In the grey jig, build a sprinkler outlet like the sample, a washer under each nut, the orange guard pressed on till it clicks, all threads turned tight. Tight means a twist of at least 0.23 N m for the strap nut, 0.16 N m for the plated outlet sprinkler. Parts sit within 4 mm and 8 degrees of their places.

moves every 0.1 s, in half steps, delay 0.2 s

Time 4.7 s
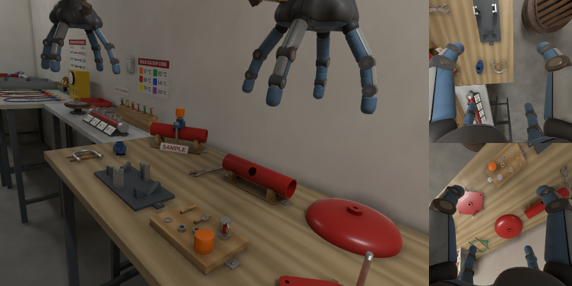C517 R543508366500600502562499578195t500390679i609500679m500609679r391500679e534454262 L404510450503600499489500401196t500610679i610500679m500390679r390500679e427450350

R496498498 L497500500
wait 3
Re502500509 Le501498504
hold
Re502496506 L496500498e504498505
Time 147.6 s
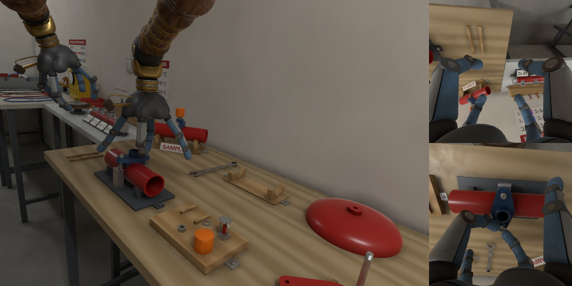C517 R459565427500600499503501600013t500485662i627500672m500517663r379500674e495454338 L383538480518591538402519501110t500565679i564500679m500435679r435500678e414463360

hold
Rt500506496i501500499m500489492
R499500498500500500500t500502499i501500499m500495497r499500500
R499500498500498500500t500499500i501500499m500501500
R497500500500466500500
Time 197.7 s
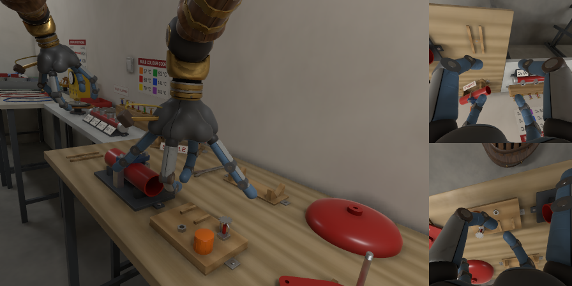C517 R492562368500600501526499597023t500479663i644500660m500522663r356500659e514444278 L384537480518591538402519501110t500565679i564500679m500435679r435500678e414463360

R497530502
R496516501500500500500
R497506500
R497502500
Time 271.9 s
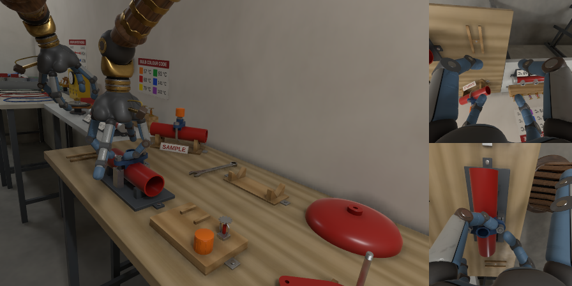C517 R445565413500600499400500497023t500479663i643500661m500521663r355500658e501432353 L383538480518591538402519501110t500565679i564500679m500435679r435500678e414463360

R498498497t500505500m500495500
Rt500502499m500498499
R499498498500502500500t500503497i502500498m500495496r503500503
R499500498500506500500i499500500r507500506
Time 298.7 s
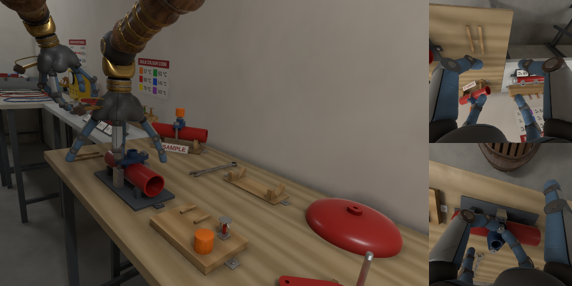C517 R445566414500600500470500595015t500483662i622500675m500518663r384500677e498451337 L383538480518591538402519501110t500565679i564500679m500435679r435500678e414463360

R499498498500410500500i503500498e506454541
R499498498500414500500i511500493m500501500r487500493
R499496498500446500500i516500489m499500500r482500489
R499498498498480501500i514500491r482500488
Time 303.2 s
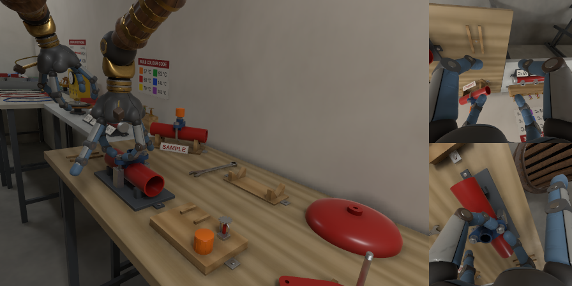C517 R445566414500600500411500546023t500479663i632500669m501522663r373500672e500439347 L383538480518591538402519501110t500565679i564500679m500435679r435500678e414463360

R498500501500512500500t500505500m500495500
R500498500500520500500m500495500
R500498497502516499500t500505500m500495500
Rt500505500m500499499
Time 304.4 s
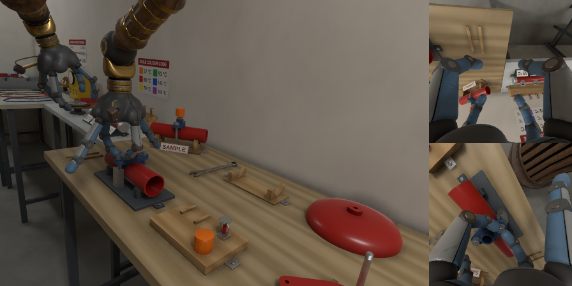C517 R445566415500600500417500556010t500486662i632500669m500516663r364500666e500441345 L383538480518591538402519501110t500565679i564500679m500435679r435500678e414463360

Ri500500499r506500504
Ri502500498r506500504
R499498498500502500500
R499498498500516500500
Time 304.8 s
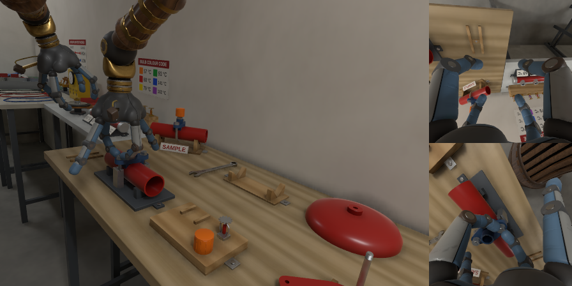C517 R445566415500600500417500556010t500486662i625500673m500516663r371500671e500441345 L383538480518591538402519501110t500565679i564500679m500435679r435500678e414463360

R499498498500530500500
R499498498500534500500
R498500497500536500500
R498500497500536500500e496514491
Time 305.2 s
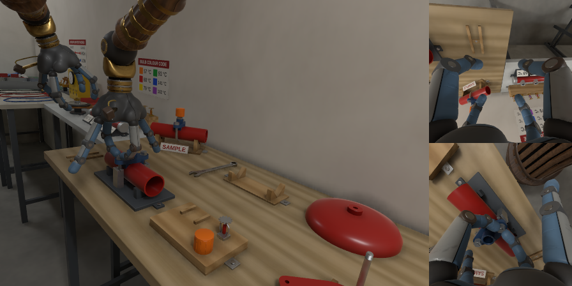C517 R445566415500600500424500565011t500486662i623500675m502516663r376500674e500443344 L383538480518591538402519501110t500565679i564500679m500435679r435500678e414463360

R498500497500534500500
R498500497502522499500t500518484i506500496m496471474r499500499
hold
Rm494470473r500500499
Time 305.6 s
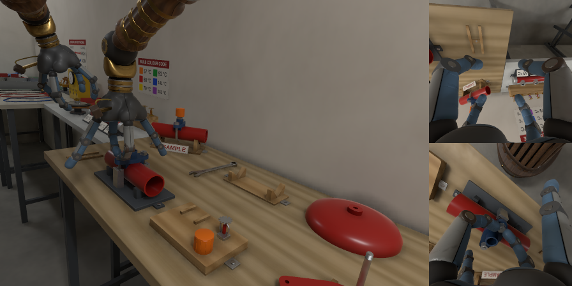C517 R445566415500600500444500583012t500485663i623500675m504517663r376500674e499446341 L383538480518591538402519501110t500565679i564500679m500435679r435500678e414463360

Rr503500501
Rt500514488i504500497m496476481r502500501
Rt500505496i502500499m498491494r499500500
R495500496498502501500t500499500i501500500m500501500
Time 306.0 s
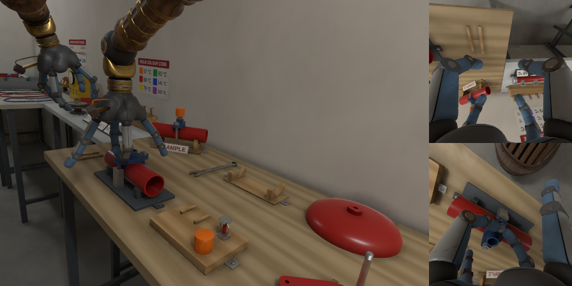C517 R445566415500600500446500584012t500485663i623500675m504517663r377500674e499447340 L383538480518591538402519501110t500565679i564500679m500435679r435500678e414463360

Rt500498500
R496500498500496500500t500498500m500502500
R499500498502476499500t500497500i499500500m500503500
R499500498500458500500t500495500i507500495m499505500r493500495
R499498498500466500500i515500490m498503499r487500491
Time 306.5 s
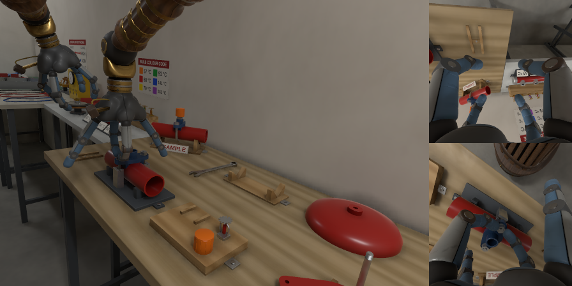C517 R445566415500600500446500584015t500483663i624500674m504518664r375500673e499447340 L384538480518591538402519501110t500565679i564500679m500435679r435500678e414463360

R500498500500484500500i516500489m497501499r486500490
Ri513500490r487500490
Rr491500493
Rm499500500r494500495
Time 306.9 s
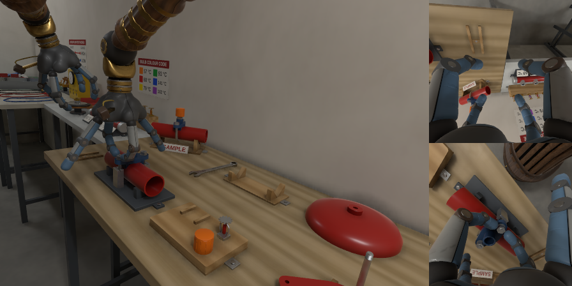C517 R445566415500600500428500569023t500479663i637500666m502522663r365500666e500444343 L383538480518591538402519501110t500565679i564500679m500435679r435500678e414463360

Ri505500496r496500497
R497498500t500503500i507500494m499497500
R497498500499496498500t500505500m500495500
R497498500499494498500t500505500
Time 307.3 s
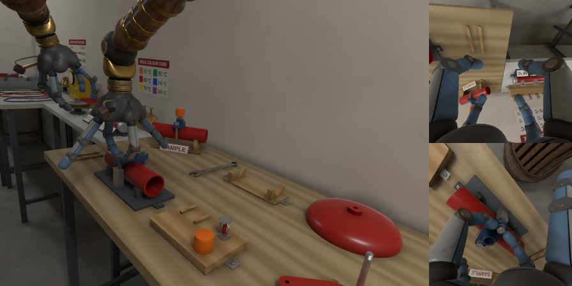C517 R445566415500600500428500569023t500479663i640500663m500521663r355500658e500444343 L383538480518591538402519501110t500565679i564500679m500435679r435500678e414463360

Rt500505500m500495500
Rt500502500m500495500
Rt500503497m500495496
Rt500510491i497500503m500484487r504500503
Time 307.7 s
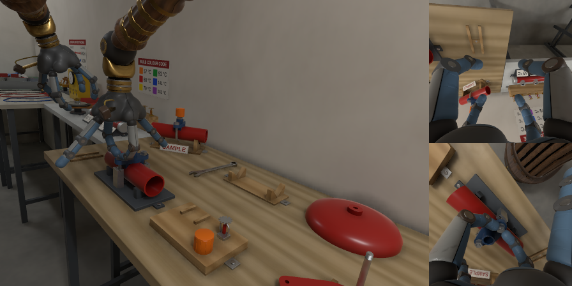C517 R445566415500600499426501567013t500484663i646500658m500517663r354500658e499443344 L383538480518591538402519501110t500565679i564500679m500435679r435500678e414463360

Rt500517485i493500506m500475477r507500506
Rt500518486i491500508m500474476r508500506
Rt500518485i492500506m500473475r508500506
Ri492500506r508500506
R496500498i494500505m500472475r508500505
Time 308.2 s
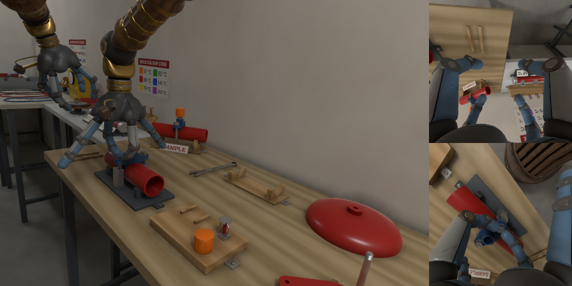C517 R445566415500600499426501568010t500485662i640500663m500515662r360500663e499443344 L383538480518591538402519501110t500565679i564500679m500435679r435500678e414463360

Rr508500505
Ri499500500r508500505
Ri498500501r508500505
R496500498501504502500i495500503r509500505
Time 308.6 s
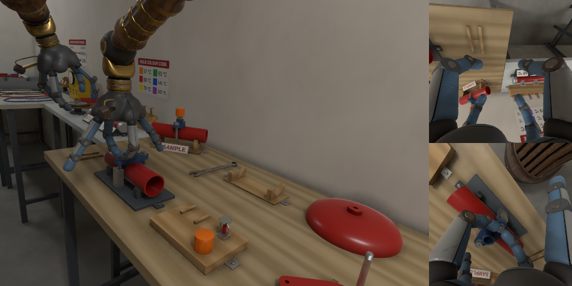C517 R445566415500600499426501568010t500485662i630500670m500516662r370500670e499443344 L384538480518591538402519501110t500565679i564500679m500435679r435500678e414463360

R497500500500516500500i494500504e499504496
R496500498502528499500
R496500498502536499500i498500501r504500502
R496500498500538500500
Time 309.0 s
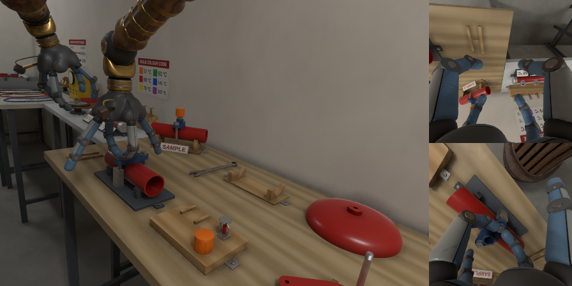C517 R445566415500600499430501572011t500485662i626500673m501516662r380500675e500444343 L384538480518591538402519501110t500565679i564500679m500435679r435500678e414463360

R496500498500538500500e494516489
R496502498500534500500i499500500m497471473r502500500
R496500498500522500500
Rt500519484i497500501m494471473
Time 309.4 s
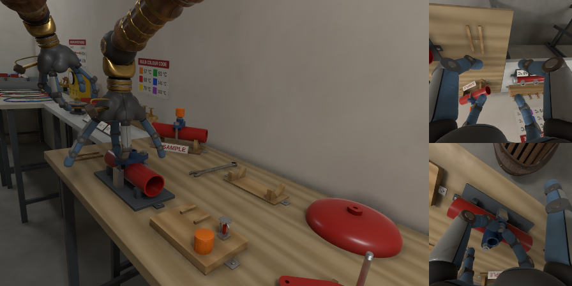C517 R445566415500600500452501588011t500485663i623500674m503516663r383500677e499448340 L384538480518591538402519501110t500565679i564500679m500435679r435500678e414463360

Ri496500502
hold
R499498498500500500500i496500501
hold
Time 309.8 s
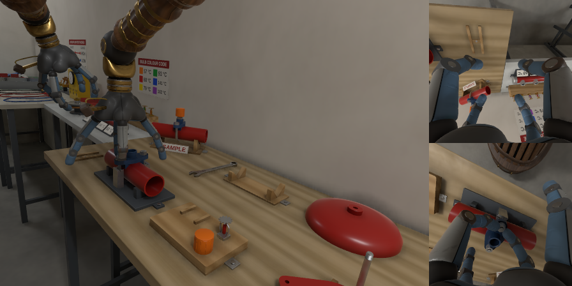C517 R445566415500600499460501592012t500485663i620500675m504516663r385500677e498449339 L384538480518591538402519501110t500565679i564500679m500435679r435500678e414463360

hold
hold
R496500498500504500500t500516486m494474477
Rt500507495m497488492
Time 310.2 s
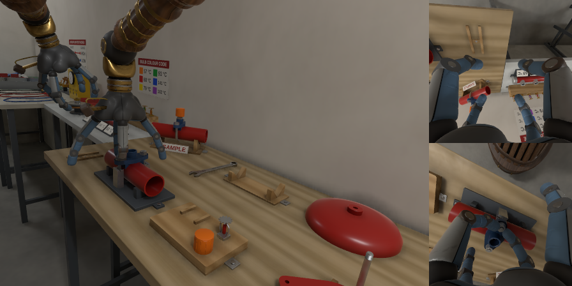C517 R445566415500600499459501591012t500485663i616500676m504516663r385500677e498449339 L383538480518591538402519501110t500565679i564500679m500435679r435500678e414463360

Rt500499500m500500501
R496502498500498500500m500501500
R496502498500476500500t500498500m500502500
R497500500500458500500t500497500m500503500
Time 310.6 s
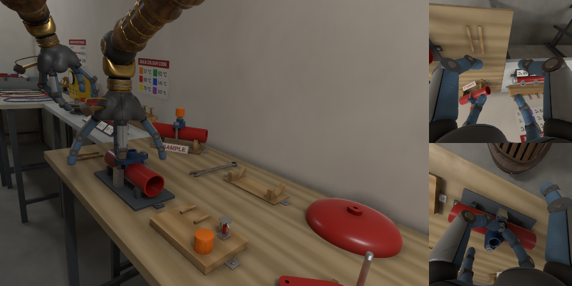C517 R445566415500600499460501592012t500484663i616500676m504516663r385500677e498449339 L384538480518591538402519501110t500565679i564500679m500435679r435500678e414463360

R500498500500468500500t500495500i504500498m500505500r496500498
R500498500500486500500t500495500i516500491m498504500r483500491
Rt500498500i520500489m497502500r479500489
Ri516500490r484500490
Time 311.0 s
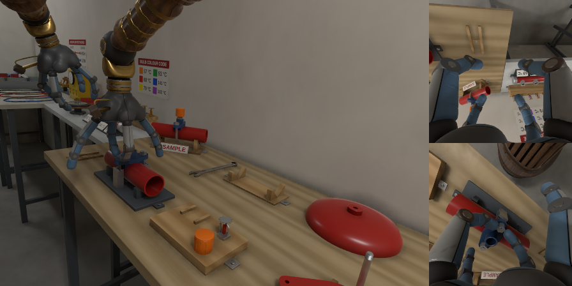C517 R445566415500600499440501580021t500480663i618500675m504520663r383500676e499446341 L383538480518591538402519501110t500565679i564500679m500435679r435500678e414463360

Ri514500490r486500490
Ri510500493m499500500r490500492
R499498498502498499500t500503500i508500494m499496500r492500493
R499500498502496499500t500505500m499494500
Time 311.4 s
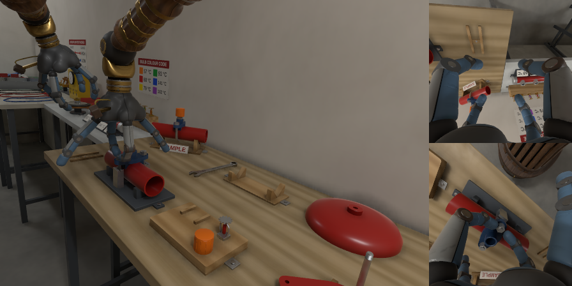C517 R445566415500600499440501580023t500479663i640500662m501521663r360500662e499446342 L383538480518591538402519501110t500565679i564500679m500435679r435500678e414463360

R498500497500494500500t500505500
R498500497t500505500i501500499m500494499
Rt500501499m500498498
Rt500507494i497500503m500487490r502500502
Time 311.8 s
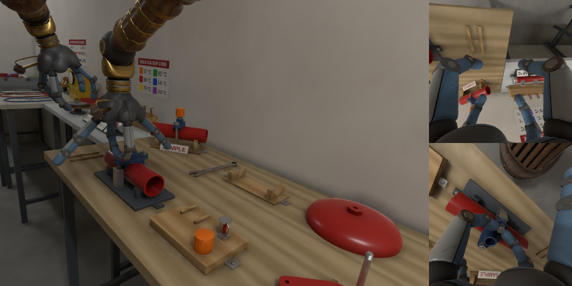C517 R445566415501600500437501578014t500483663i645500658m500517664r355500658e499446342 L383538480518591538402519501110t500565679i564500679m500435679r435500678e414463360

Rt500514488i493500506m500477481r505500504
Rt500518484i493500506m500471473r508500506
Ri492500506m500472475r508500506
Rt500518485i492500506r508500506
Ri492500506r508500505
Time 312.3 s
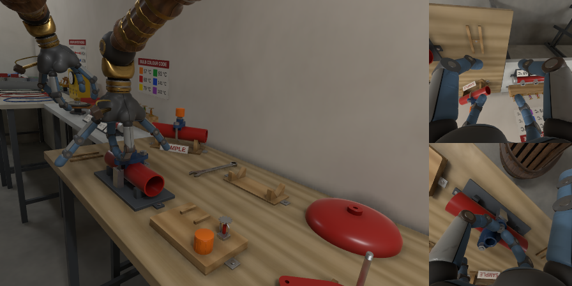C517 R445566415501600499437501578011t500485662i640500663m500515662r359500661e499446342 L383538480518591538402519501110t500565679i564500679m500435679r435500678e414463360

Ri492500505r508500505
Ri492500505r508500505
Ri493500504r506500504
Ri493500504r506500504
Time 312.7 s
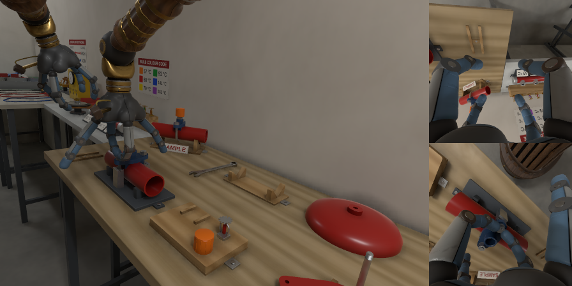C517 R445566415501600500437501578010t500485662i631500669m500515663r369500668e499446342 L383538480518591538402519501110t500565679i564500679m500435679r435500678e414463360

R499498498500504500500i494500503m501471474r506500504
R499498498500516500500i495500502r506500504e499504498
R499500498500530500500i496500502r507500504
R498500497500536500500i496500502m500471474r506500503
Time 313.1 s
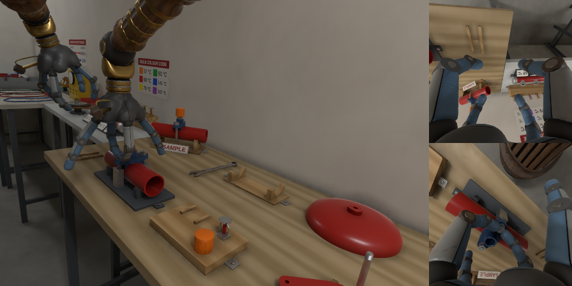C517 R445566415500600499438501578010t500485662i622500674m500515663r377500673e499446341 L383538480518591538402519501110t500565679i564500679m500435679r435500678e414463360

R498500497500536500500
R496500498500538500500
R495500496502536499500t500519483i498500500m496471473e493516488
R495500496502522499500
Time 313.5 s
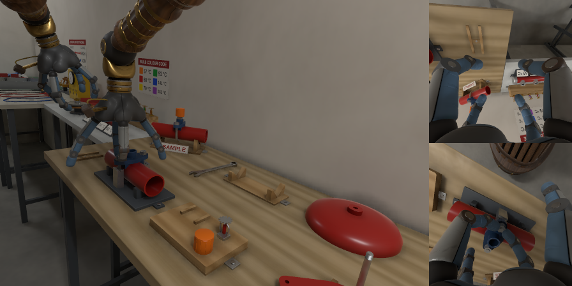C517 R445566415500600499459501591012t500485663i617500677m503516663r384500677e498449339 L384538480518591538402519501110t500565679i564500679m500435679r435500678e414463360

Rm493470472
hold
hold
Rt500510492m496483488
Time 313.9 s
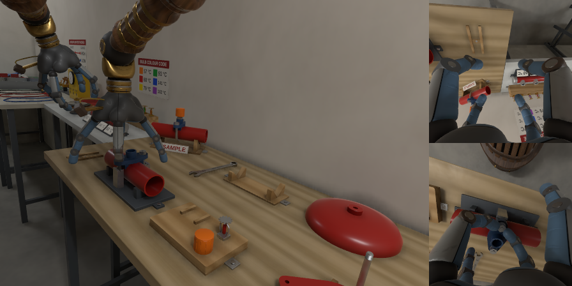C517 R445566415501600500474500597012t500484663i615500677m505516664r384500677e498451337 L384538480518591538402519501110t500565679i564500679m500435679r435500678e414463360

Rt500501500m500499500
Rt500499500m500501500
R496500498500498500500t500498500m500502500
R496500498500476500500t500497500m500502500
R497500500500458500500t500497500i502500499m500503500r498500499
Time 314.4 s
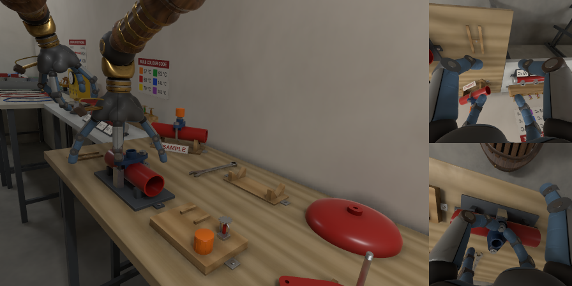C517 R445566414501600500474500597014t500484664i615500677m506517664r384500677e498451337 L383538480518591538402519501110t500565679i564500679m500435679r435500678e414463360

R500498500500466500500t500496499i513500494m498504499r486500493
R500498500500484500500i517500491m496503499r481500489
Ri520500488m496502499r482500489
Ri517500488m497501500r485500489
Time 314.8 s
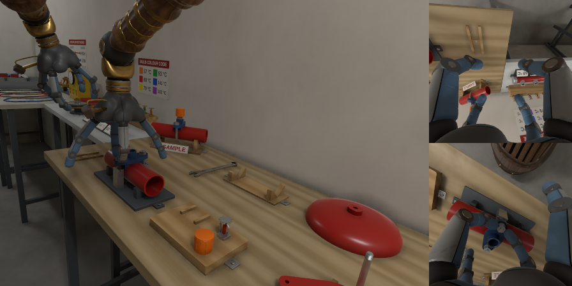C517 R445566414501600500452500588021t500479663i623500673m504520663r376500673e498449339 L383538480518591538402519501110t500565679i564500679m500435679r435500678e414463360

Ri512500491m498500500r488500491
Ri508500494
R499494498r496500496
R502470503500496500500i502500498e512480509
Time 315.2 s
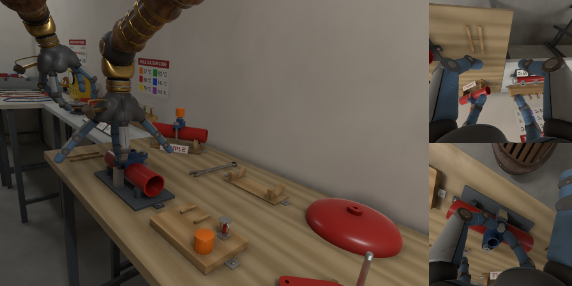C517 R445566415501600500452500588024t500478663i642500660m500521663r357500660e498448339 L383538480518591538402519501110t500565679i564500679m500435679r435500678e414463360

R511448512500488500500r498500498e520462513
R533454530500470500500e518454524
R547476545498454501500
R547496545498454501500t500501500
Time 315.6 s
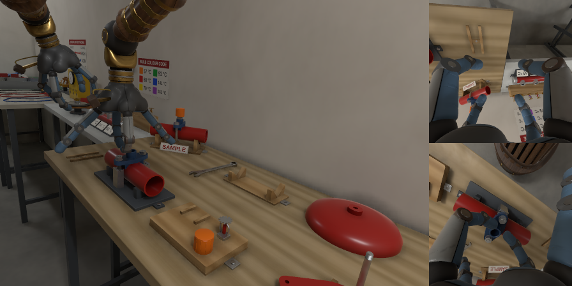C517 R447559417500600500445500584024t500478663i645500658m500521663r358500661e501444340 L384537480518591538402519501110t500565679i564500679m500435679r435500678e414463360

R538510537500466500500
R523514520502484499500
R509512506502496499500
R500508500
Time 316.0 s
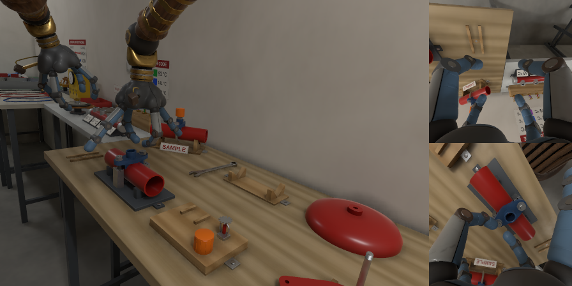C517 R457559426500600499423500564023t500479663i646500658m500521663r356500659e502438347 L384538480518591538402519501110t500565679i564500679m500435679r435500678e414463360

hold
R499500498
R499500498500500500500
hold
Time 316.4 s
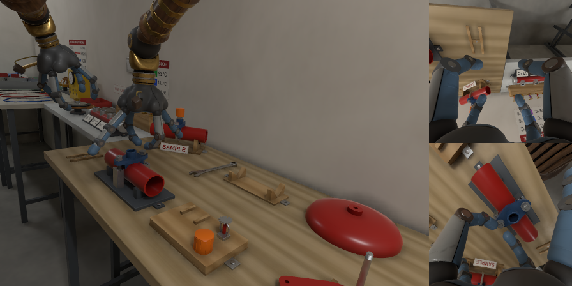C517 R457561426500600500423500563023t500479663i646500658m500521663r356500659e501438347 L383538480518591538402519501110t500565679i564500679m500435679r435500678e414463359

hold
hold
R499510498500496500500
R498520497500492500500
R498520497500494500500
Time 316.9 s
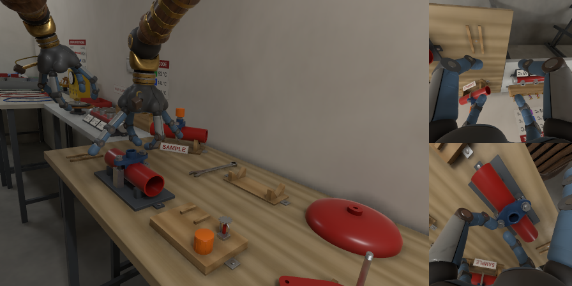C517 R457561426500600500423500563023t500479663i646500658m500521663r356500659e501439347 L383538480518591538402519501110t500565679i564500679m500435679r435500678e414463360

R499514498
R499508498
Re498496507
hold
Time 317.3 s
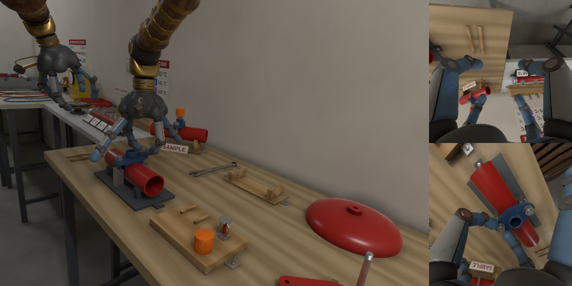C517 R457565426500600499420500560023t500479663i646500658m500521663r356500659e499441347 L383538480518591538402519501110t500565679i564500679m500435679r435500678e414463360

hold
R498498497500498500500t500503500m500497500r498500498
Rt500505500m500495500
Rt500505500m500495500
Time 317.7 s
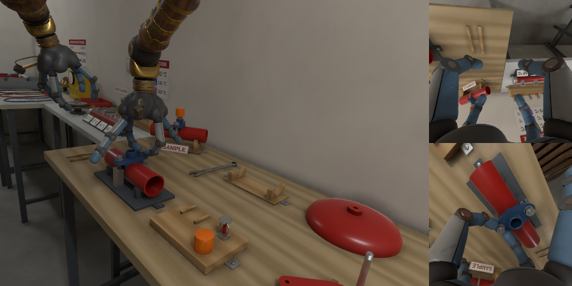C517 R457565426500600500420500560023t500479663i646500658m500521663r356500659e499440348 L383538480518591538402519501110t500565679i564500679m500435679r435500678e414463360

Rt500505500m500495500
Rt500505500m500500499
Rt500506495i497500503m500489492r499500499
Rt500513488i494500505m500478481r503500502
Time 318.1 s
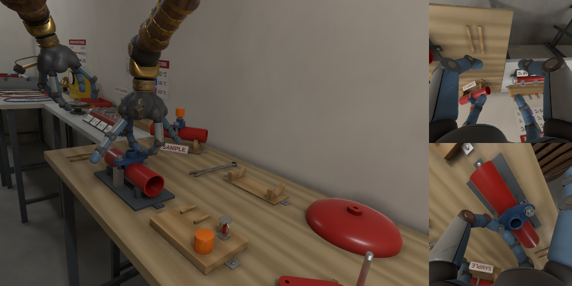C517 R457565426500600500420500560014t500484663i646500658m500518664r357500660e499440348 L383538480518591538402519501110t500565679i564500679m500435679r435500678e414463360

R497500500t500517483i492500506m500470473r506500505
Rt500517485i492500506m500472475r507500506
Ri492500506m500471475r506500504
Ri492500505r505500503
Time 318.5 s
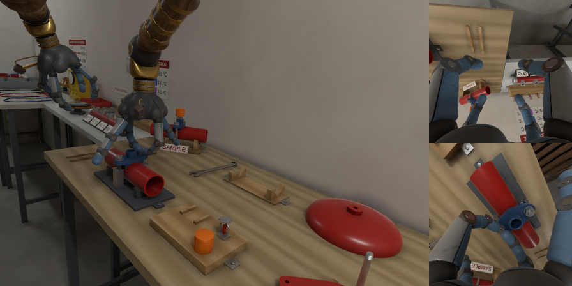C517 R457565426500600500420500560011t500486662i639500663m500516662r364500666e499440348 L384538480518591538402519501110t500565679i564500679m500435679r435500678e414463360

Ri492500505r505500503
Ri492500505r507500504
Ri492500505r508500505
Rt500518484i492500505r507500504
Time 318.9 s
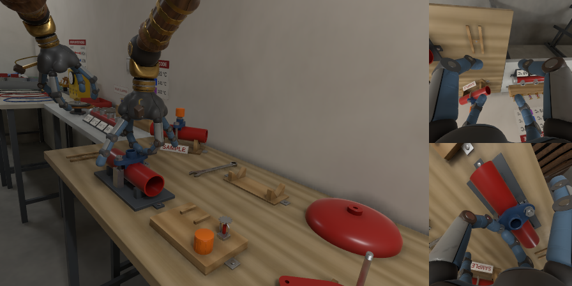C517 R457565426500600500420500559010t500486662i629500669m500516663r370500670e499440348 L383538480518591538402519501110t500565679i564500679m500435679r435500678e414463360

R500500500i491500504r505500503
R501502502i492500504r503500501
R502502503
Rr502500501
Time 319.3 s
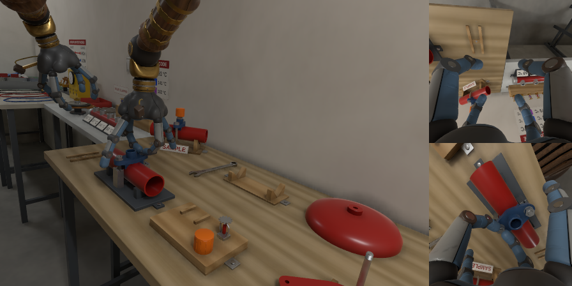C517 R457565426500600500420500559010t500486662i619500675m500516663r379500675e499440348 L383538480518591538402519501110t500565679i564500679m500435679r435500678e414463360

Rr504500501
hold
hold
R500500500
hold
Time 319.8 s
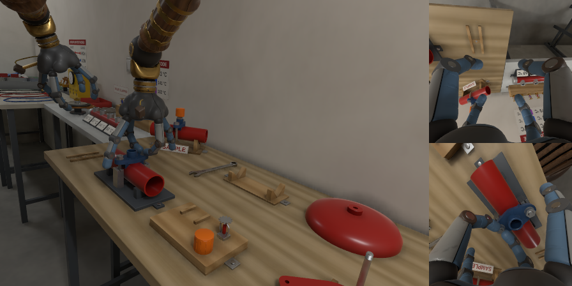C517 R458566427500600500420500559010t500486662i615500677m500516663r384500677e499440348 L383538480518591538402519501110t500565679i564500679m500435679r435500678e414463360

R501500502
hold
R500500500
hold
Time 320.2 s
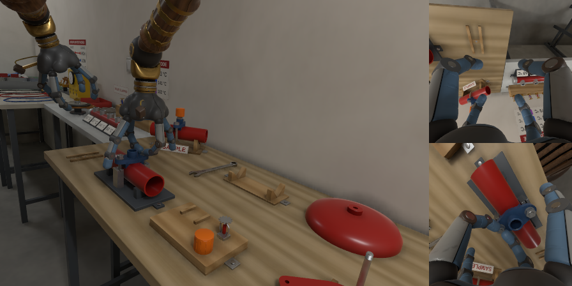C517 R458566427500600499420500559010t500486662i615500677m500516663r384500676e498440348 L383538480518591538402519501110t500565679i564500679m500435679r435500678e414463360

hold
hold
hold
hold
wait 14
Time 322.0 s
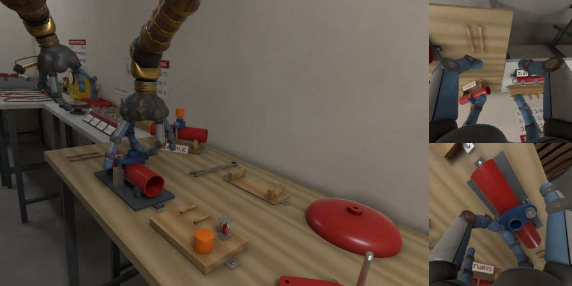C517 R458566427500600499420500559010t500486662i615500677m500516663r384500676e498440348 L383538480518591538402519501110t500565679i564500679m500435679r435500678e414463360

hold
hold
R496496498
hold
hold
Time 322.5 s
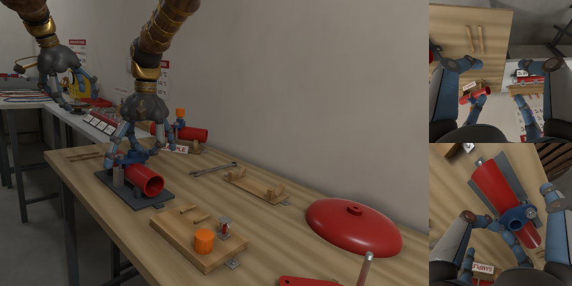C517 R458566427500600499420500560010t500486662i615500677m500516663r384500676e498440348 L383538480518591538402519501110t500565679i564500679m500435679r435500678e414463360

hold
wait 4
R496496498
hold
hold
